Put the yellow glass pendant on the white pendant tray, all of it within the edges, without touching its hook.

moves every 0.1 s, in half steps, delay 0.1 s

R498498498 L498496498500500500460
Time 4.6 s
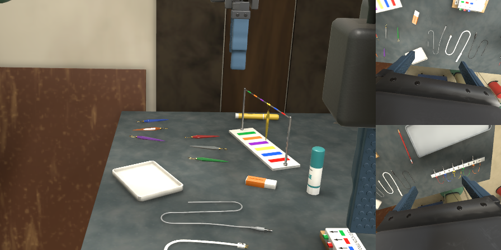C521 R525536294500600500493500400110e495495172 L520539434500600500493500400110e402513469

L498502509501498496460
L496512523502498489460
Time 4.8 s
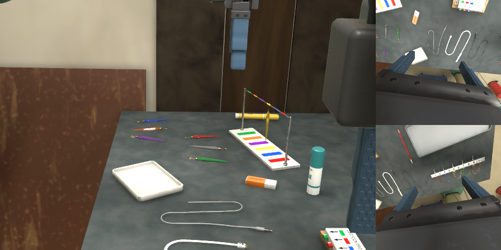C521 R525536294500600500493500400110e495495172 L521539434500600500493500400110e402513469

L494526544501496484460
L493536560502492479460
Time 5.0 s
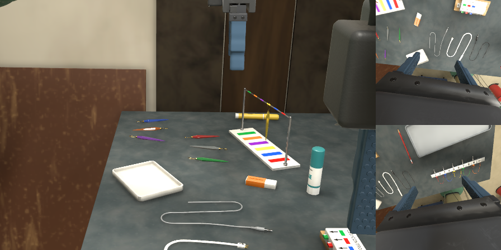C521 R525536294500600500493500400110e495495172 L520541437505600501494501400076e400516470

L496546572503492475460
L497548580504492471500
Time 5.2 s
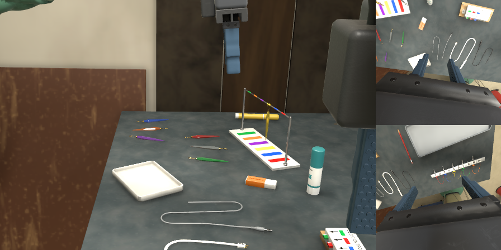C521 R525536294500600500493500400110e495495172 L520545443510599501497502400048e394521471

L498552586506490468500
L497554588506490466500e436564498
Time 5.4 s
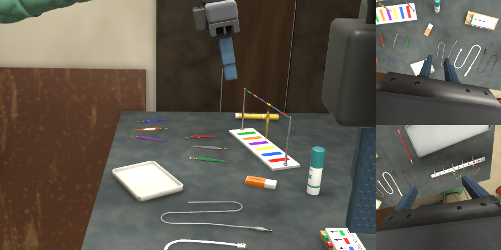C521 R525536294500600500493500400110e495495172 L520552453523597504501503400029e388527471

R497496496 L501554587506490466500e442564495
L503554587506490466500e448556494
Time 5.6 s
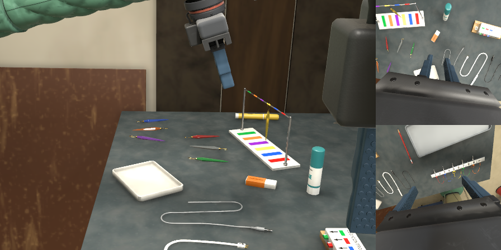C521 R525536294500600500493500400110e495495172 L520558462534594506505505400029e380534471

L505556589506488466500e454548493
L509554588505488464500e460542492
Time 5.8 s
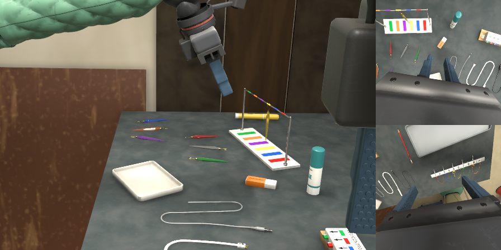C521 R525536294500600500493500400110e495495172 L521564472544589509509506401029e374541470

L515554587505490462500e464538491
L518554582505490464500e474536491
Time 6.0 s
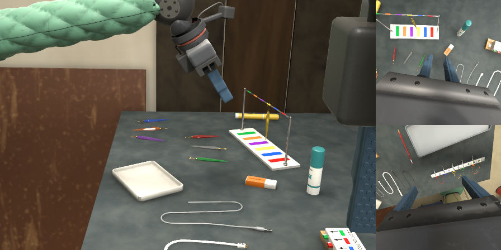C521 R525536294500600500493500400110e495495172 L522568479552585512513506401029e369546469

L523552577505488464500e486528492
L528548572505488462500e491506498
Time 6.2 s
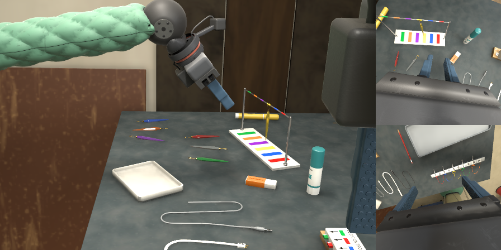C521 R525536294500600500493500400110e495495172 L524575488561577515517506402029e365551468

L533548567505488462500e501472506
L540544561505488462500e519450513
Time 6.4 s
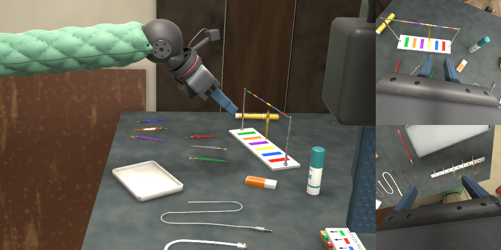C521 R525536294500600500493500400110e495495172 L528582498572566520524504403029e363552467

L544536546506490466500e535448514
L541532535504490471500e547460511
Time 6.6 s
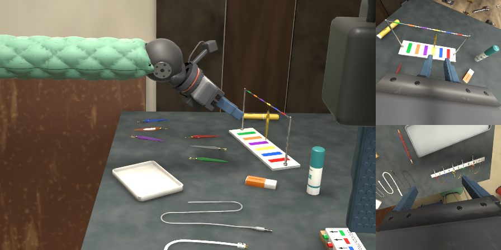C521 R525536294500600500493500400110e495495172 L532587504579557524528502404029e363548468

L537520523504492477500e551472508
L529512513502496481500e544484506
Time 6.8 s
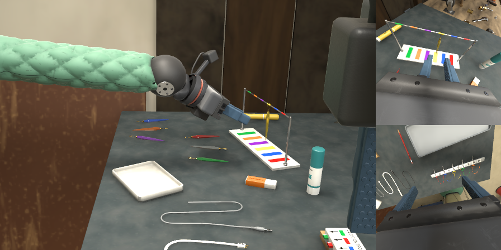C521 R525536294500600500493500400110e495495172 L536590507583548528531501405029e366545469

L517506505502498487500e533490504
hold
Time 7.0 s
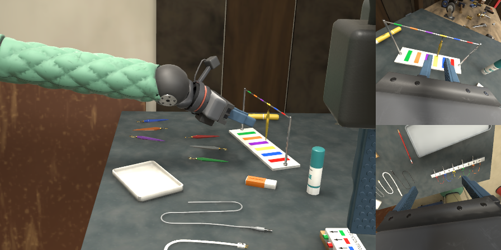C521 R525536294500600500493500400110e495495172 L539592509585543529532500405029e369544470

hold
hold
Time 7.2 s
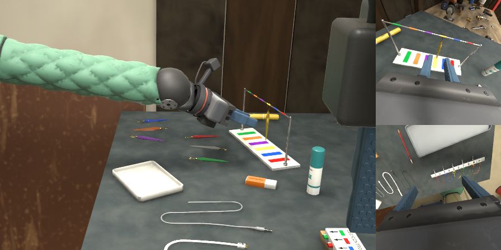C521 R525536294500600500493500400110e495495172 L540592509586542530533500405029e370544470

R498498498
hold
hold
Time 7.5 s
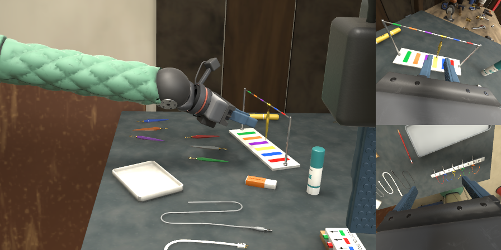C521 R525536294500600500493500400110e495495171 L540592509586542530533500406029e370544470

L495492497
hold
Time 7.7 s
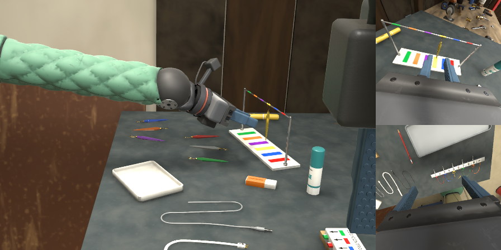C521 R525536294500600500493500400110e495495172 L540592509586542530533500405029e370544470

hold
hold
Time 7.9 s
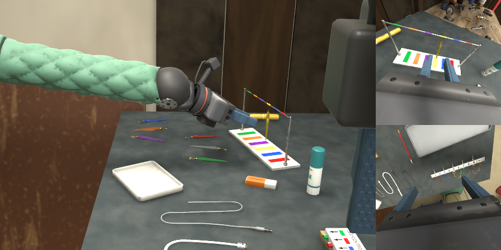C521 R525536294500600500493500400110e495495172 L540592509586542530533500406029e369544470

L511494504e534472506
L524494510500500500497e553456508
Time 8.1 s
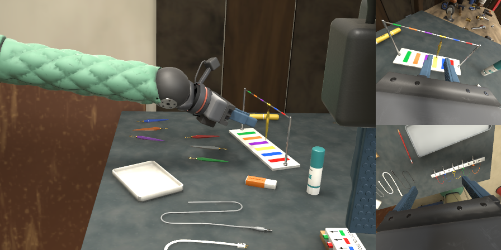C521 R525536294500600500493500400110e495495172 L540592508586542530533500406029e369544470

L535494512e569444509
L537496513e571440507
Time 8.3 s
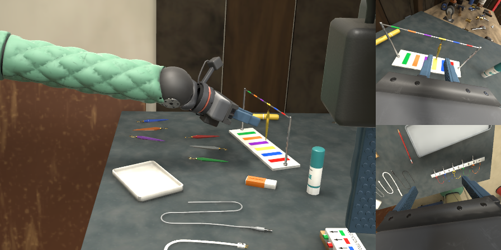C521 R525536294500600500493500400110e495495172 L541591509586542529533500405029e373541470

L531496510502500500497
L524494506
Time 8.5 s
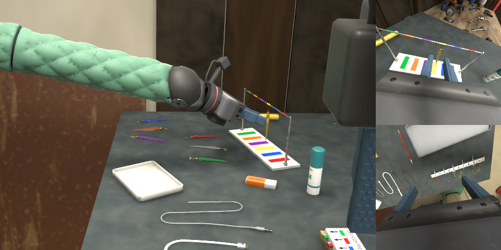C521 R525536294500600500493500400110e495495172 L547592511586542530533500406026e378535471

L513492506500500500497
L509492502
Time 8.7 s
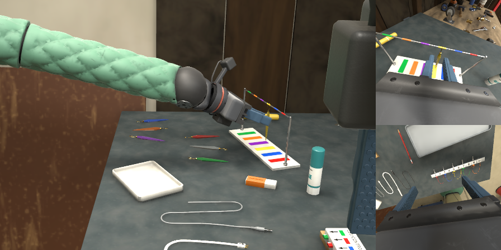C521 R525536294500600500493500400110e495495172 L549592512586542530533500405023e382533471

hold
hold
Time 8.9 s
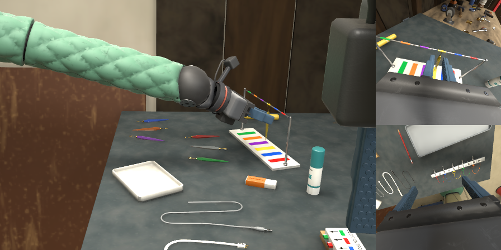C521 R525536294500600500493500400110e495495172 L551592513586542530532500405020e384532471

hold
L498494498500500500497
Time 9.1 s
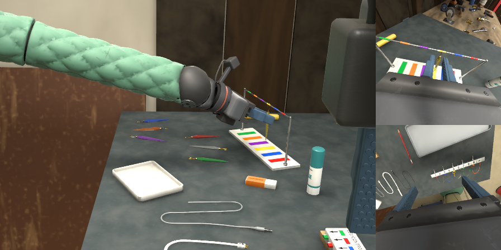C521 R525536294500600500493500400110e495495172 L551592513586542530533500405020e384532471

hold
L496494499500500500497
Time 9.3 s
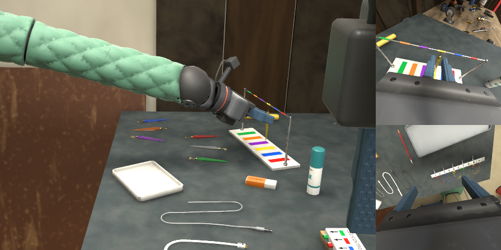C521 R525536294500600500493500400110e495495172 L551592513586542530533500405017e384532471

hold
L496494499500500500497
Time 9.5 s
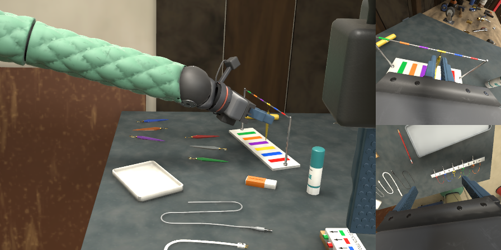C521 R525536294500600500493500400110e495495172 L551592513586542530533500405014e384532471

hold
L498492498500500500497
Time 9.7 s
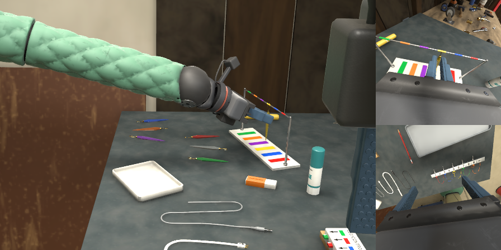C521 R525536294500600500493500400110e495495172 L551592513586542530533500405011e384532471

hold
L497494496500500500497
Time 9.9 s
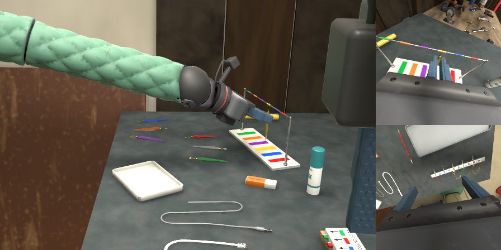C521 R525536294500600500493500400110e495495172 L551592513586542530533500405007e384532471

hold
hold
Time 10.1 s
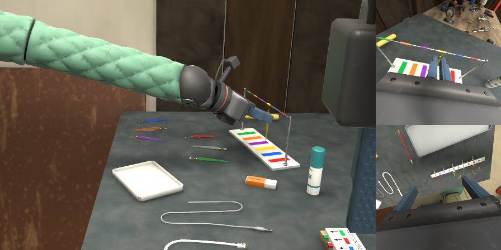C521 R525536294500600500493500400110e495495172 L551592513586542530533500405007e384532471

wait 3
L496492499
hold
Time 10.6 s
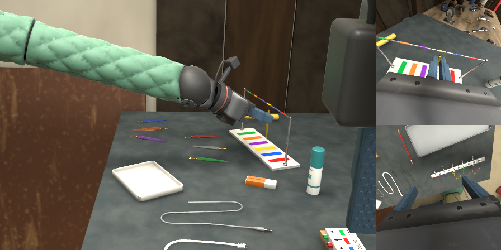C521 R525536294500600500493500400110e495495172 L551592513586542530533500405007e384532471

hold
L496494499
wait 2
L498488498e520480500
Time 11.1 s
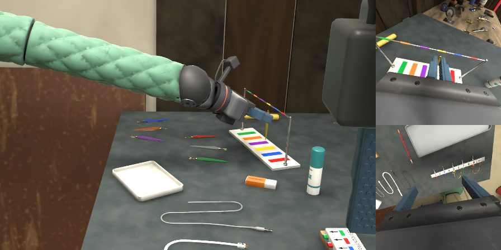C521 R525536294500600500493500400110e495495172 L551592513586542530533500405007e384532471

L498484498e520478500
L498484498e520480500
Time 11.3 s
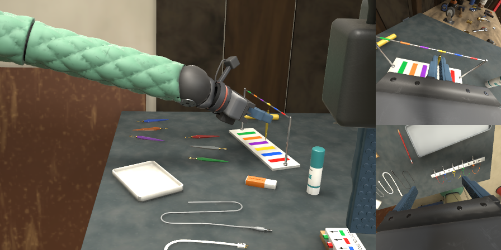C521 R525536294500600500493500400110e495495172 L551591513586542530533500405007e384532471

L500486500
L502486500
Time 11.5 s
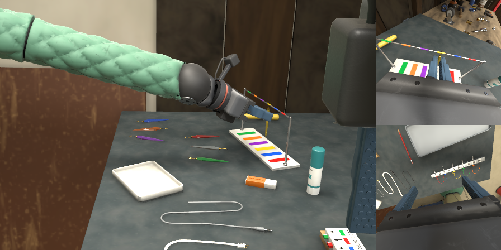C521 R525536294500600500493500400110e495495172 L551590513586542530533500405007e384530471

L504488501
L504492501
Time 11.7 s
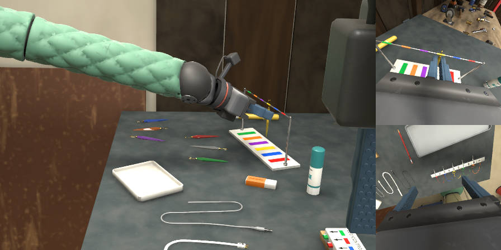C521 R525536294500600500493500400110e495495172 L551589513586542530533500405007e384530471

L506496501
L504502499
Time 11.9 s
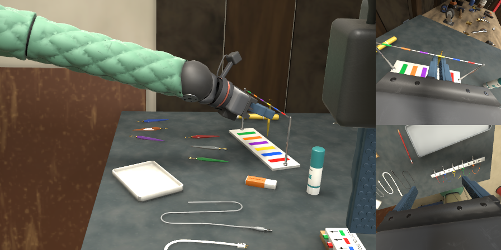C521 R525536294500600500493500400110e495495172 L552589513586542530533500405007e385530471

L500508500
L496510499e531484500
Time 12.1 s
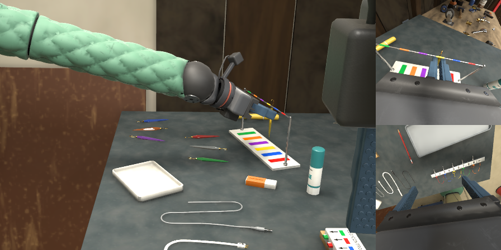C521 R525536294500600500493500400110e495495172 L553589513586542529532500405007e386529471

L491510498e527486501
L487508494e518490500
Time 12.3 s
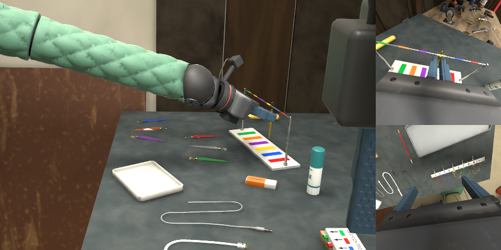C521 R525536294500600500493500400110e495495172 L553591513586542530533500405007e387529471

L482504493e511494502
L476498490e498496500
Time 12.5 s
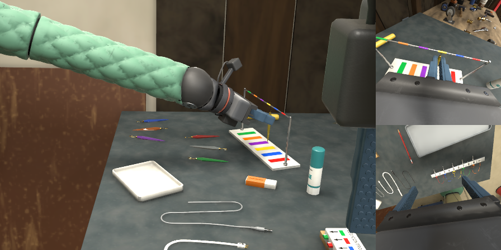C521 R525536294500600500493500400110e495495172 L552593513586542530533500405007e386528471

L469496490500500502500e492496502
L469492490503506507500
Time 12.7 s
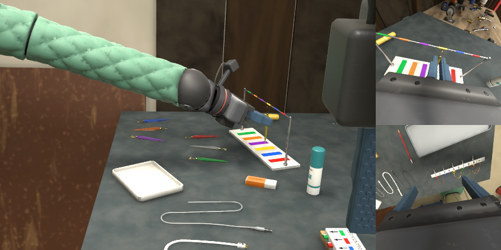C521 R525536294500600500493500400110e495495172 L550594512586542530533500405007e384528471

L473488487505510513500
L473488485508514519500
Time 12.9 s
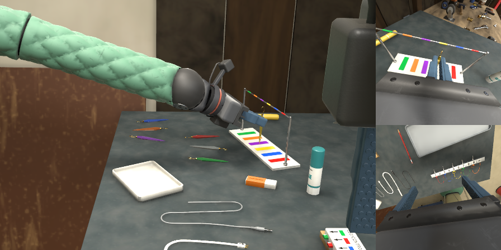C521 R525536294500600500493500400110e495495172 L547593511585544529531502405007e381528471

L468488482508516521500
L465488476509518523500
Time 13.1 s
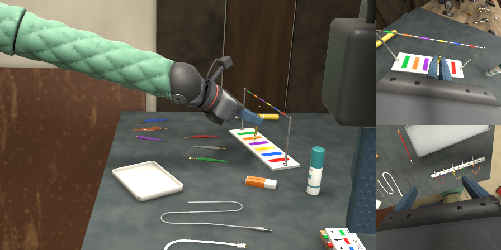C521 R525536294500600500493500400110e495495172 L544592510583549526527506404007e379526472

L457488468509520527500
L450488465510522529500
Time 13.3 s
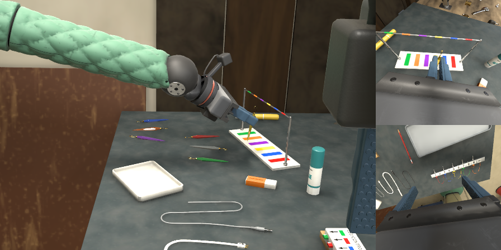C521 R525536294500600500493500400110e495495172 L541592509581553523522510403007e376525472

L445490460510524531500
L443492458510524531500
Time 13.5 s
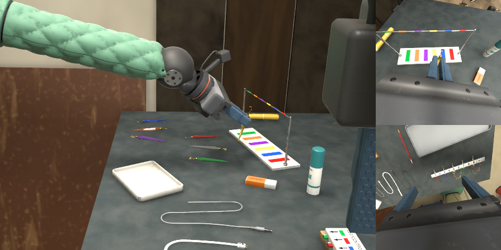C521 R525536294500600500493500400110e495495172 L537591505578560520513515402007e372524471

L445494456510522531500
L442494454512522530500
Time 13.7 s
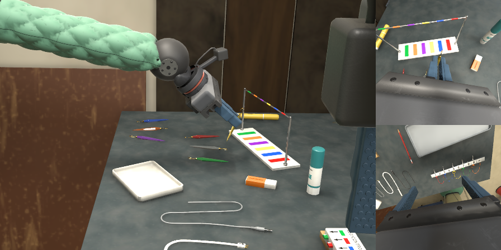C521 R525536294500600500493500400110e495495172 L530590500571569515500520402007e369523471

L440496455512522530500
L440498455510522531500e492500502
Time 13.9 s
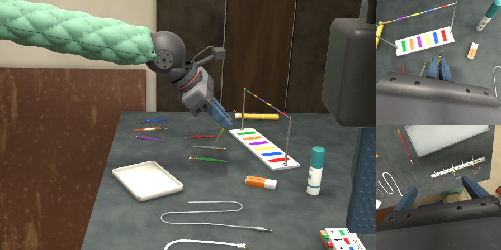C521 R525536294500600500493500400110e495495172 L526590497565574513493523403007e365522471

L440500455510522531500e494502499
L442500454510522531500e498502500
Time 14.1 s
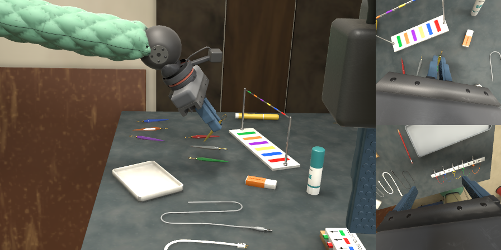C521 R525536294500600500493500400110e495495172 L520590492558581511482526405007e363522471

L442502454512522530500
L443502456512522530500
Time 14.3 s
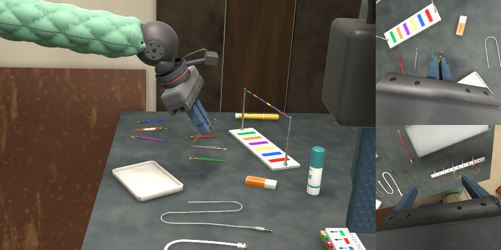C521 R525536294500600500493500400110e495495172 L512591486548587510469527409007e360522471

L443504456510520531500
L445506458510520531500
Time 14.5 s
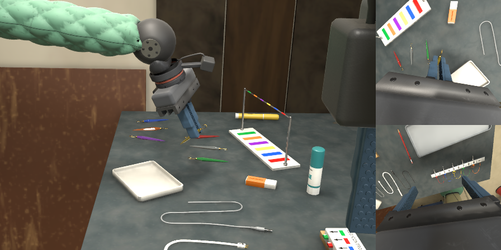C521 R525536294500600500493500400110e495495172 L506591482539592510459527413007e359521470

L448508461512522530500
L450510463512522530500
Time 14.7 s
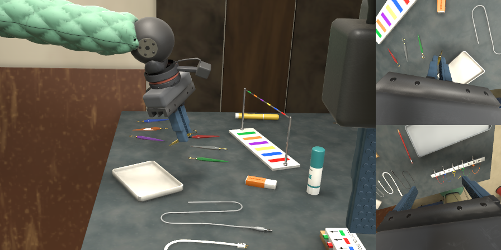C521 R525536294500600500493500400110e495495172 L502592478532594510453525416007e358520470

L455510466512520530500
L457514468510522531500
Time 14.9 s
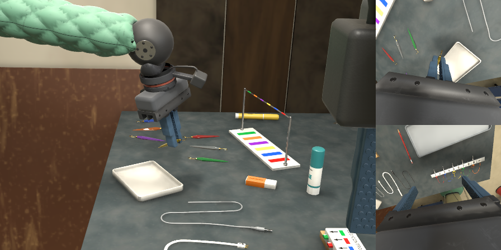C521 R525536294500600500493500400110e495495172 L495593474521597513441523423007e359519470

L462514473510522531500
L465514476512522530500
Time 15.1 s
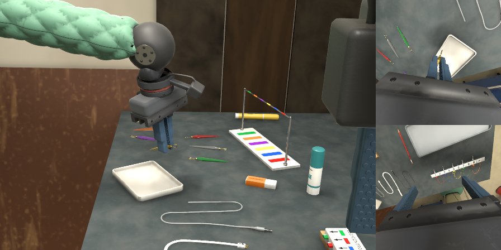C521 R525536294500600500493500400110e495495172 L491595470511598515433519428007e360518470

L470516479512522530500
L475516485510520529500
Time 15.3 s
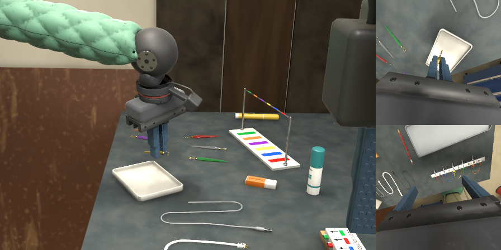C521 R525536294500600500493500400110e495495172 L487597468502598519425514435007e363518471

L482516491509518525500
L489512496508514521500
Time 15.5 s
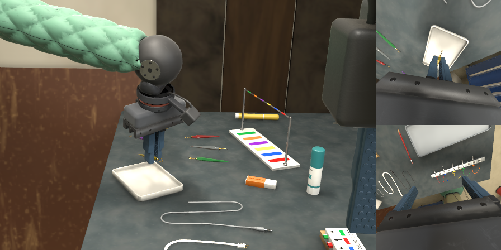C521 R525536294500600500493500400110e495495172 L485599466493597523419508441007e366517471

L493508497507510515500
L496504499504506509500
